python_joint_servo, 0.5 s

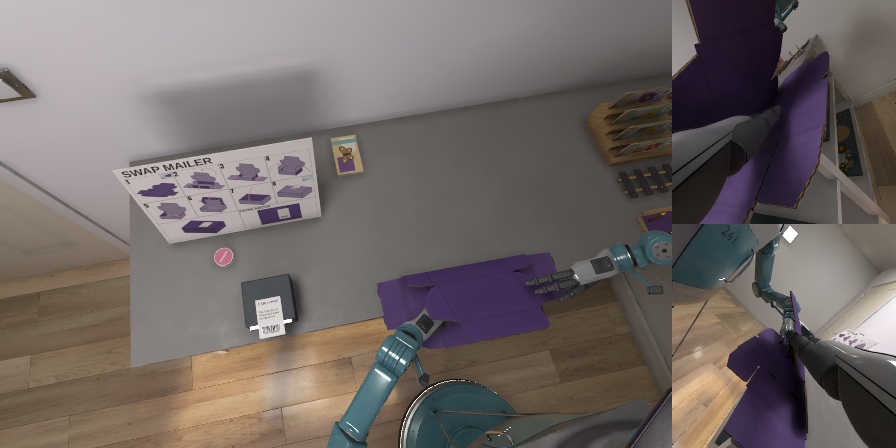R joints 70 79 -68 118 130 -50 -68, 416 -223 850, 3 31 -95, 10 94 31, 30, tips 56 104 75, 28 144 96, 4 153 102. L joints 30 42 -35 125 57 -56 -15, 441 93 762, 13 -23 -96, -44 86 -26, 30, tips 55 -104 74, 27 -143 97, 4 -154 101. Torso joints 184. Base. Camera 386 373 1812, 34 -11 -93, -31 -95 0
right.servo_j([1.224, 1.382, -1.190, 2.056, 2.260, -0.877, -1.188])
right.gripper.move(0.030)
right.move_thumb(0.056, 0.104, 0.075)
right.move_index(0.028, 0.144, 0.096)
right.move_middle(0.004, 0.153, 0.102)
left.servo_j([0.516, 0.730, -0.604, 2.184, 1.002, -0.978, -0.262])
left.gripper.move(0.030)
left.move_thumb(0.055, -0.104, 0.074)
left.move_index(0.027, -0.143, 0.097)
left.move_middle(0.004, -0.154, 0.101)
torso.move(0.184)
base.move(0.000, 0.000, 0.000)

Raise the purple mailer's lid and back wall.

right.servo_j([1.320, 1.265, -1.162, 1.669, 2.417, -1.128, -1.356])
right.gripper.move(0.029)
right.move_index(0.028, 0.143, 0.097)
left.servo_j([0.542, 0.717, -0.633, 2.165, 0.978, -1.046, -0.239])
left.gripper.move(0.014)
left.move_index(0.026, -0.139, 0.101)
left.move_middle(0.005, -0.132, 0.119)
